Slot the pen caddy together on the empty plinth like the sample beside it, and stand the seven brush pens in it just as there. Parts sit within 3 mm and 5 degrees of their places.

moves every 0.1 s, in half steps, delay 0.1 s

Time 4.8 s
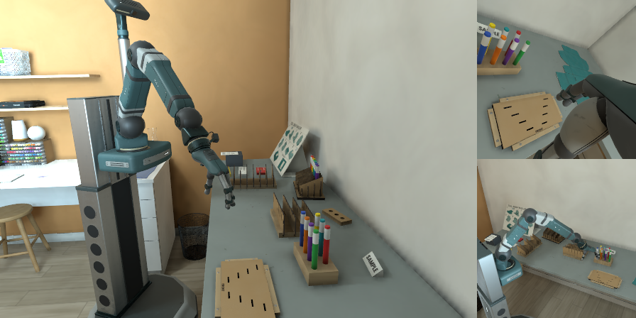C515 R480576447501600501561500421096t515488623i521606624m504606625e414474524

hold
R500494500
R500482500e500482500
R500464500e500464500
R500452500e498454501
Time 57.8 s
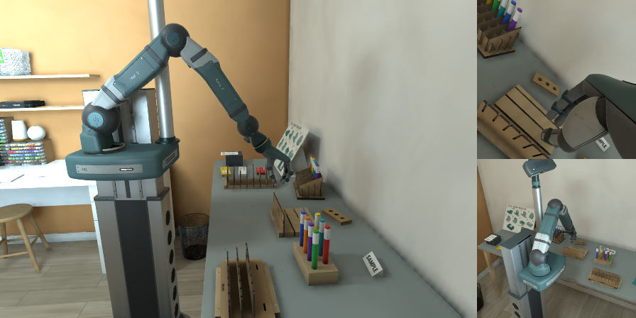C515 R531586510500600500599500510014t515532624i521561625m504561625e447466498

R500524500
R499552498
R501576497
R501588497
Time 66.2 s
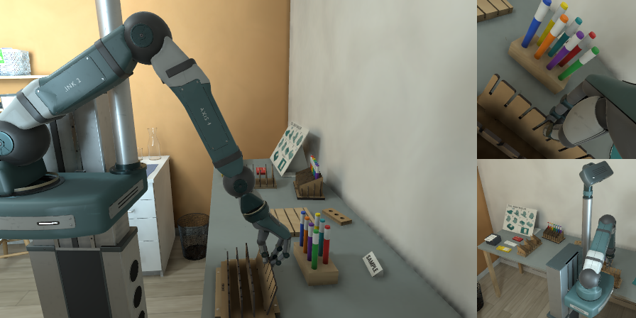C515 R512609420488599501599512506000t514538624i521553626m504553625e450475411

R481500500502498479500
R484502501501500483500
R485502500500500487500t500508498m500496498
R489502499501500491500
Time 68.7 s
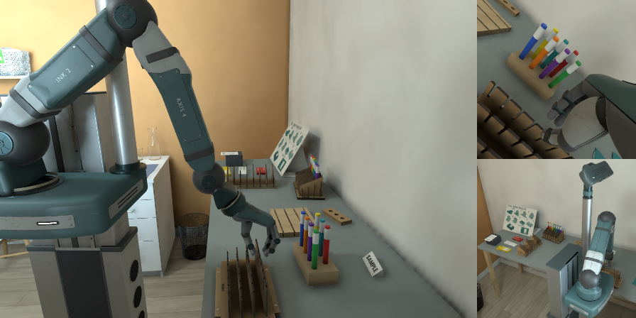C515 R505599418497600491598504520014t515532624i521562626m504562625e441465410

R467496466462434547500
R464502465469430547500
R464502465475426548500
R467502466482424550500
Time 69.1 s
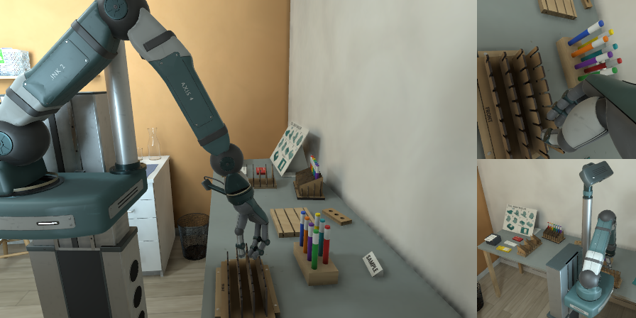C515 R497598409478588459569544558014t515532624i521562626m504562625e442465408

R470504470491422551500
R472504471499422551500
R475502472507424550500
R478500475513424550500
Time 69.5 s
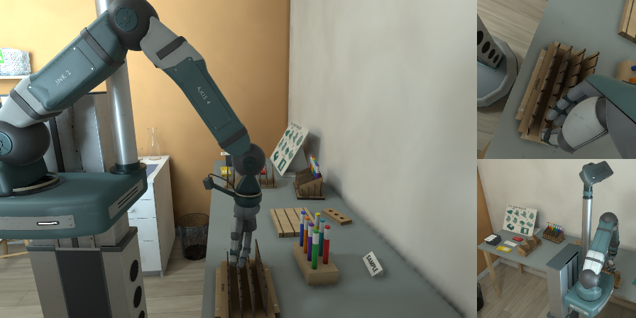C515 R490598402478577440507562578014t515532624i521562626m504562625e448472407

R481500481522426550500
R486500483528430550500
R490500486534434550500
R491500492538442547500
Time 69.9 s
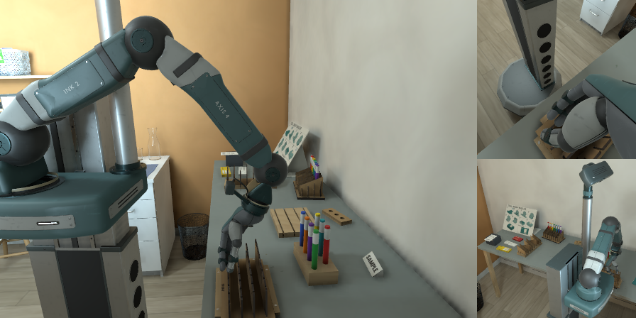C515 R487598397481581444444538573014t515532624i521562626m504562625e455484406

R494500495537452539500
R496500499528466529500
R498500501519480519500
hold
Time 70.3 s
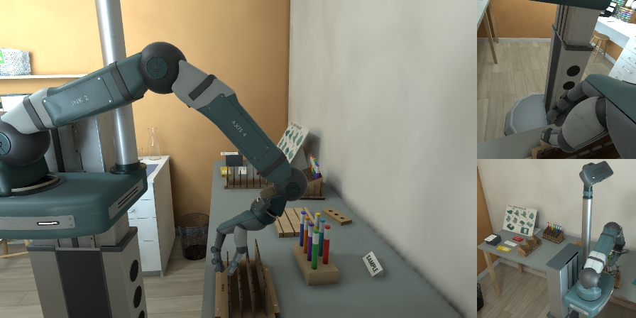C515 R486598396475587458417503556014t515532624i521562626m504562625e459493405

R499500503503498501500
hold
hold
R500500500
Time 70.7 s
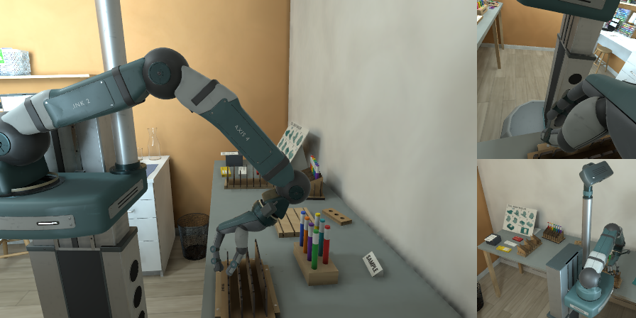C515 R485598397474588459416500553014t515532624i521562626m504562625e460493405

B496500500
B490500500
B484500499
B477500499
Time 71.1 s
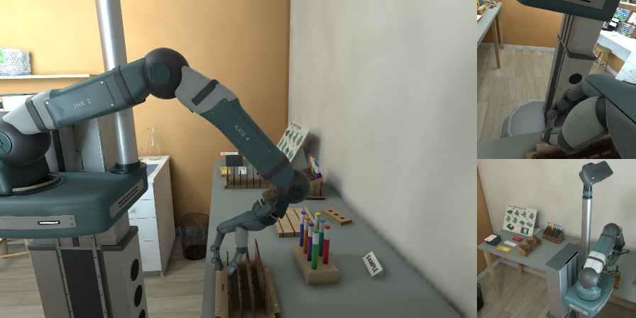C515 R486598399474588459416500554014t515532624i521562626m504562625e460493409

B470500498
B463500498
B458500498
B453500498
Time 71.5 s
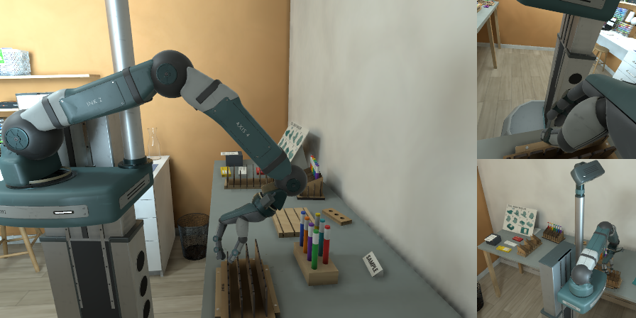C515 R486598413474588459416500554014t515532624i521562626m504562625e461493424

B448500497
B443500497
B439500497
B436500496
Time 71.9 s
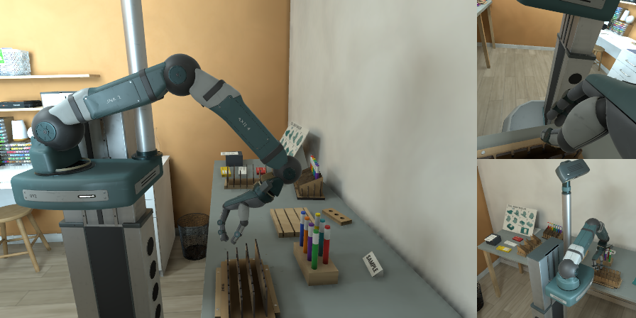C515 R488598436474588460416500555014t515532624i521562626m504562625e462493448

B433500496
B430500496
B430500496
B429501496
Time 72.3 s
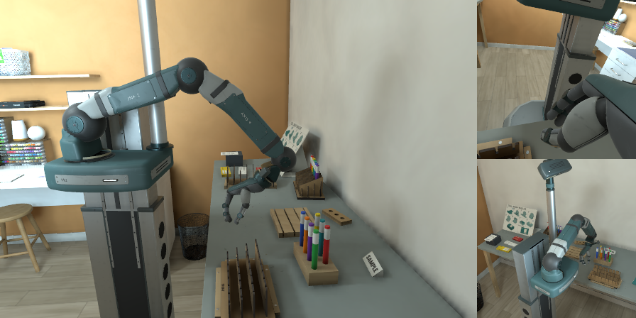C515 R490598464473588460417500556014t515532624i521562626m504562625e464493477

B428501496
B428500498
B429500499
B431500497
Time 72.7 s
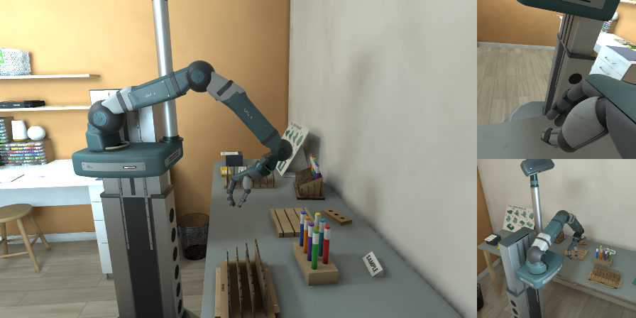C515 R493598495473588460417500556014t515532624i521562626m504562625e467493508

B434500496
B437500496
B441500496
B445500497
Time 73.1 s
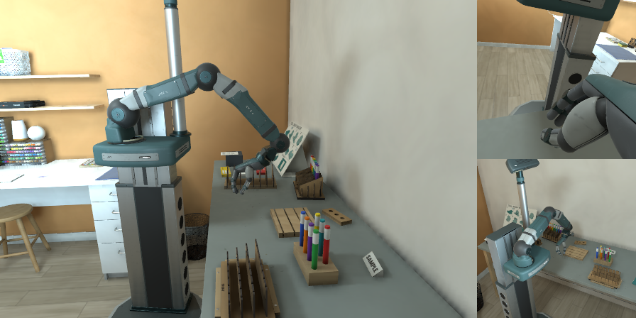C515 R495598523472588460418500557014t515532624i521562626m504562625e470493535

B449500497
B454500497
B460500498
B467500498
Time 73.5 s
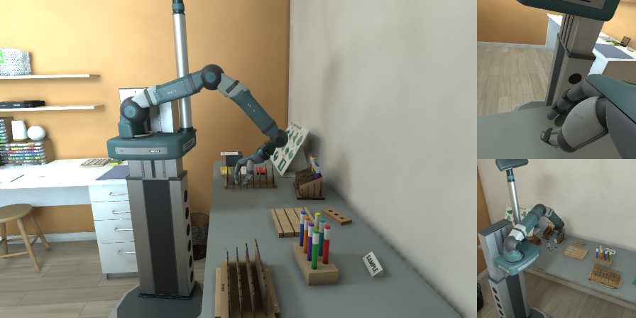C515 R497598543472588460419500558014t515532624i521562626m504562625e472493555

B473500498
B479500499
B485500500
B492500500
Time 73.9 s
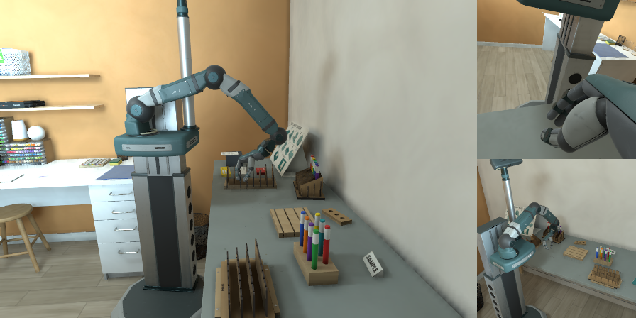C515 R498598554472588461419500558014t515532624i521562626m504562625e473493564

B499500503
B503500512
B504500525
B506501537
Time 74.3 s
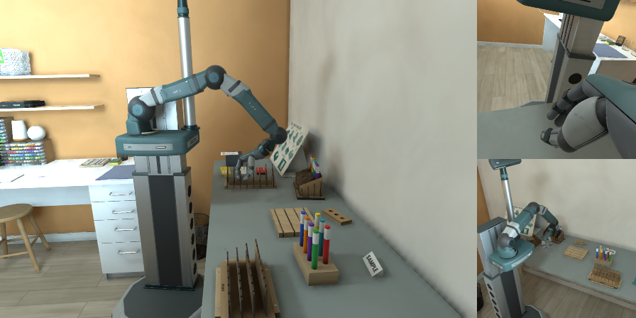C515 R499598556473588460418500557014t515532624i521562626m504562625e474493566

R501500504 B508501548
R501500502 B509501557
R498500501500500500500 B510501564
R499500503 B512501570
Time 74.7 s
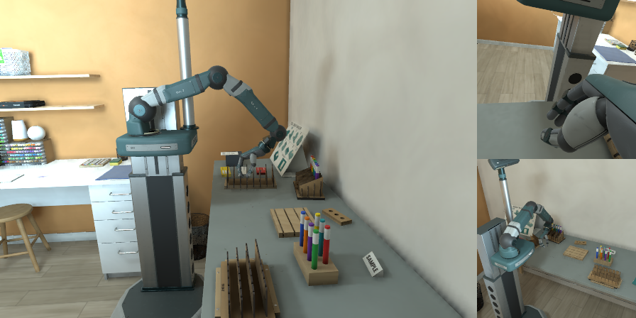C515 R502598569479588456410500543014t515532624i521562626m504562625e475493576

B513501574
B512501575
B512501574
B512501572
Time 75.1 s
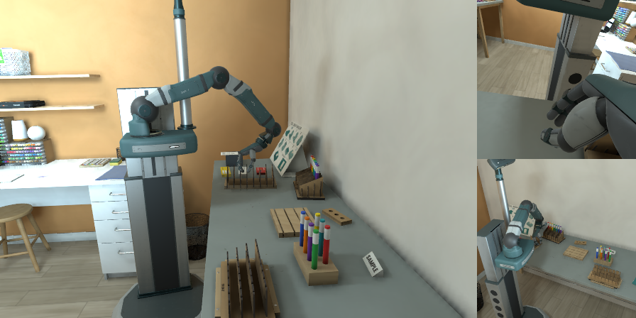C515 R502598588490588453402500522014t515532624i521562626m504562625e475493589

B511501567
B510501560
B508501551
B506501540
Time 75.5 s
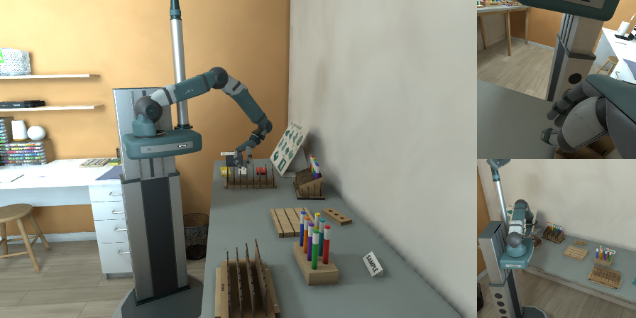C515 R499598605499587452400500502014t515532624i521562626m504562625e472493599

B505501530
B503501518
R501500496
hold
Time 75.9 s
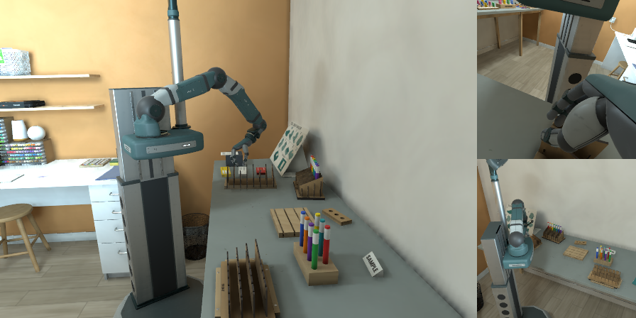C515 R497598611503588452400500494014t515532624i521562626m504562625e471493603

hold
R500498500
hold
hold
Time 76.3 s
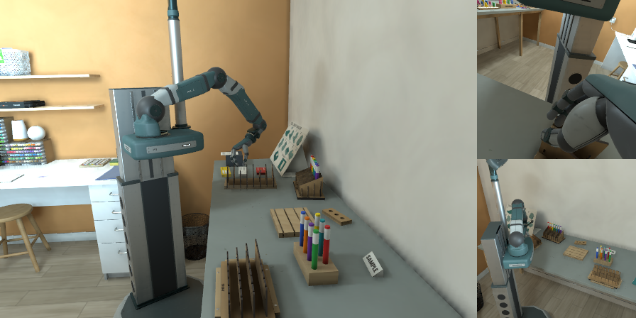C515 R497598611503588452400500494014t515532624i521562626m504562625e471493602

R497520518500496500500 B500500500
R495540531500492500500
R495550525500494500500
R497548509t500504500i500494500m500495500
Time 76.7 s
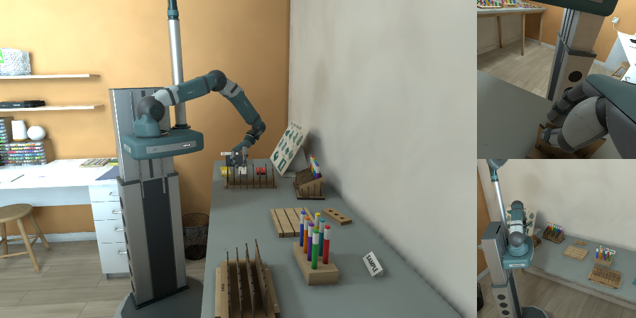C515 R496603615504587452400500491014t515532624i521562626m504562625e471500606

R499530498
R501512497t500504500i500494500m500494500
Rt500504500i500493500m500494500
Rt500504500i500494500m500494500
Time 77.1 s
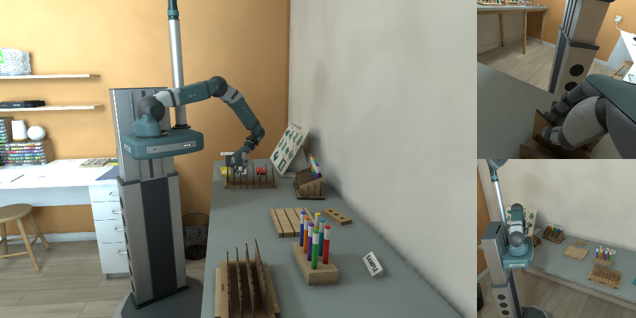C515 R496609615505588452400500491005t515536624i521556626m504556626e472503607

Rt500504500m500495500
Rt500503499i500495498m500499499
Rt501507497i500494497
Rt501510496i500493497m501499498
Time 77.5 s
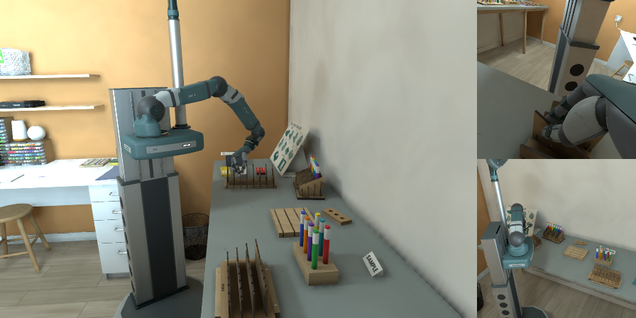C515 R496609615505588452400500491001t515536625i521553626m504552626e472503607

R498494501t501511496i499492497m501498499
R499462498t501513495i499490496m500497498
R500424494499502498500t501513495
R500394481498510494500t501513495i499489495m500496498
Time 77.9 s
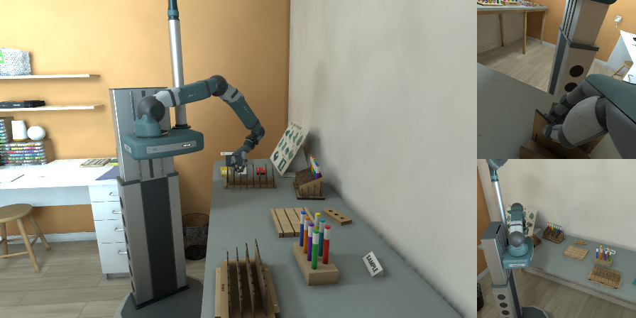C515 R497603615505588452400500491000t515538624i521552626m504553625e470496605

R500386465496518489500i499490496
R501400435493534477500
R498426406488552468500
R490460388484566463500
